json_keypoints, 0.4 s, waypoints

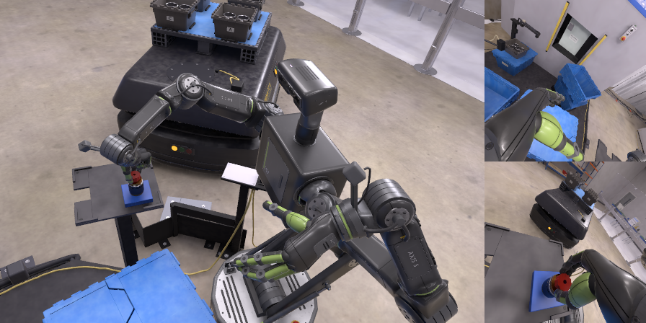R 519 -141 1022, 0 0 -100, -45 -89 0, 31, tips 16 24 125, 24 68 125, 7 71 125, -10 40 59, -21 40 53. L 338 379 1340, 57 -70 -43, -65 -70 28, 96, tips 15 12 123, 21 -106 124, 4 -106 125, -13 -107 122, -28 -104 102. Base. Camera 527 706 1840, -30 -68 -67, -94 32 10
{"right": {"points": [519.0, -141.4, 1142.1, 530.8, -118.6, 1022.2, 507.9, -163.6, 1022.0], "thumb": [15.9, 23.9, 124.7], "index": [23.8, 68.2, 125.5], "middle": [6.6, 70.6, 125.3], "ring": [-9.5, 40.1, 59.0], "little": [-21.0, 39.7, 53.0]}, "left": {"points": [269.8, 463.7, 1391.0, 300.2, 338.7, 1355.9, 376.1, 420.2, 1323.2], "thumb": [15.0, 12.0, 123.1], "index": [21.1, -105.6, 124.2], "middle": [4.0, -106.2, 125.3], "ring": [-12.6, -106.9, 121.5], "little": [-28.2, -104.4, 102.2]}, "base": [0.0, 0.0, 0.000]}

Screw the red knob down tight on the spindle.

{"right": {"points": [518.6, -141.8, 1141.8, 535.0, -113.0, 1021.9, 502.7, -170.1, 1021.7], "thumb": [15.8, 16.1, 124.6], "index": [23.8, 76.7, 125.4], "middle": [6.6, 76.6, 125.3], "ring": [-9.5, 40.1, 63.2], "little": [-20.5, 38.4, 56.4]}, "left": {"points": [268.8, 463.7, 1391.1, 299.3, 338.8, 1356.1, 375.2, 420.2, 1323.6]}}
